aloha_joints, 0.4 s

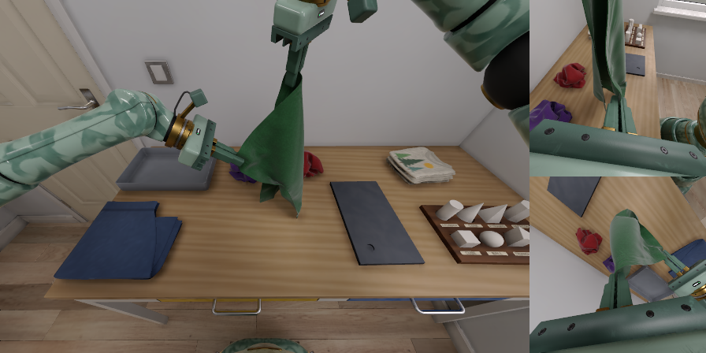R joints 115 14 -72 74 140 -134 -123, 539 -55 474, 24 7 -97, -79 60 -16, 2. L joints 81 48 -70 110 123 -62 -21, 479 63 314, 11 -79 -60, -99 -4 -12, 2. Torso joints 340. Base. Head 0 46. Camera 146 0 597, 70 0 -72, 0 -100 0
[1.420, 0.840, -1.225, 1.913, 2.147, -1.081, -0.370, 0.02, 2.010, 0.247, -1.263, 1.284, 2.448, -2.335, -2.151, 0.02, 0.340, 0.000, 0.000, 0.000, -0.001, 0.800]

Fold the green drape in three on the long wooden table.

[1.501, 0.838, -1.262, 1.892, 2.125, -1.126, -0.345, 0.04, 2.017, 0.295, -1.295, 1.313, 2.387, -2.229, -1.940, 0.00, 0.341, 0.000, 0.000, 0.000, -0.002, 0.800]
